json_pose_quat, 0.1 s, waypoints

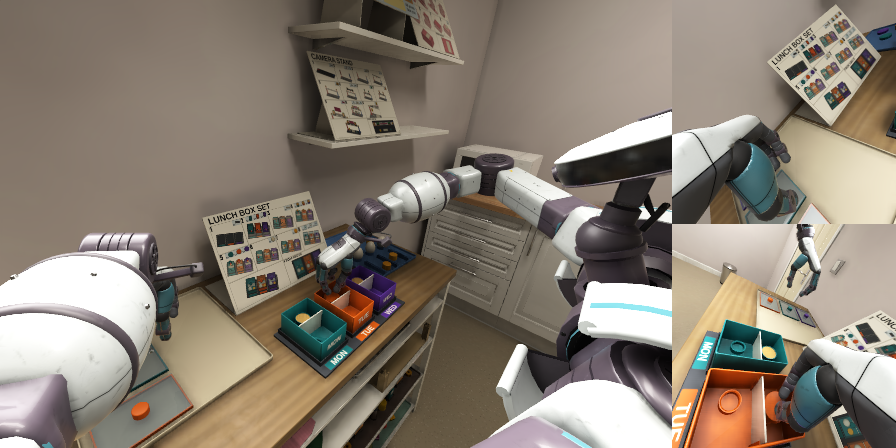R 662 -15 81, 0 1 -100, 45 89 1, 0, tips 22 45 152, 24 71 154, 8 54 90. L 754 410 156, 0 0 -100, -92 39 0, 43, tips 22 -26 153, 34 -90 155, 9 -90 154. Base. Camera 178 552 628, 60 -69 -41, -73 -68 7
{"right": {"position": [0.662, -0.015, 0.081], "rotation": [0.003, -0.233, -0.973, -0.004], "gripper": 0.000, "thumb": [0.022, 0.045, 0.152], "index": [0.024, 0.071, 0.154], "middle": [0.008, 0.054, 0.090]}, "left": {"position": [0.754, 0.410, 0.156], "rotation": [0.001, -0.550, 0.835, 0.001], "gripper": 0.043, "thumb": [0.022, -0.026, 0.153], "index": [0.034, -0.090, 0.155], "middle": [0.009, -0.090, 0.154]}, "base": [0.000, 0.000, 0.000]}

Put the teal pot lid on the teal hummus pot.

{"right": {"position": [0.663, -0.015, 0.081], "gripper": 0.002, "thumb": [0.022, 0.041, 0.153], "index": [0.024, 0.075, 0.155], "middle": [0.008, 0.054, 0.092]}, "left": {"position": [0.755, 0.410, 0.156], "rotation": [0.000, -0.549, 0.836, 0.002], "gripper": 0.044, "thumb": [0.021, -0.026, 0.153], "index": [0.034, -0.090, 0.154]}}
